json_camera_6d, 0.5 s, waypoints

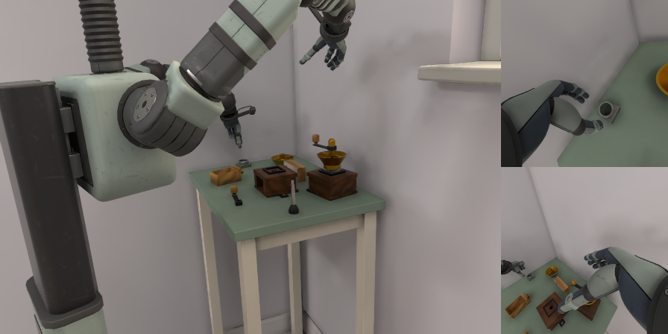R 171 -275 1033, -48 51 71, 76 -16 63, 81, tips 13 -10 103, 18 89 104, 3 90 105, -11 90 102. L -42 -89 1494, 21 94 28, 7 27 -96, 47, tips 13 -11 104, 20 -71 105, 5 -71 105, -8 -34 55. Base. Camera 429, -7 -96 -28
{"right": {"position": [0.171, -0.275, 1.033], "rotation": [-0.437, -0.842, 0.315, 0.763, -0.162, 0.626], "gripper": 0.081, "thumb": [0.013, -0.010, 0.103], "index": [0.018, 0.089, 0.104], "middle": [0.003, 0.090, 0.105], "ring": [-0.011, 0.090, 0.102]}, "left": {"position": [-0.042, -0.089, 1.494], "rotation": [0.975, -0.222, 0.012, 0.073, 0.268, -0.961], "gripper": 0.047, "thumb": [0.013, -0.011, 0.104], "index": [0.020, -0.071, 0.105], "middle": [0.005, -0.071, 0.105], "ring": [-0.008, -0.034, 0.055]}, "base": [0.000, 0.000, 0.000]}

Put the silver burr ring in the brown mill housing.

{"right": {"position": [0.170, -0.275, 1.032], "rotation": [-0.438, -0.843, 0.313, 0.762, -0.163, 0.626], "gripper": 0.081, "thumb": [0.013, -0.010, 0.103], "index": [0.018, 0.089, 0.104], "middle": [0.003, 0.090, 0.105], "ring": [-0.011, 0.090, 0.102]}, "left": {"position": [-0.035, -0.067, 1.517], "rotation": [0.976, -0.202, 0.078, 0.134, 0.276, -0.952], "gripper": 0.054, "thumb": [0.013, -0.006, 0.104], "index": [0.020, -0.072, 0.105], "middle": [0.005, -0.073, 0.105], "ring": [-0.008, -0.034, 0.056]}, "base": [0.000, 0.000, 0.000]}
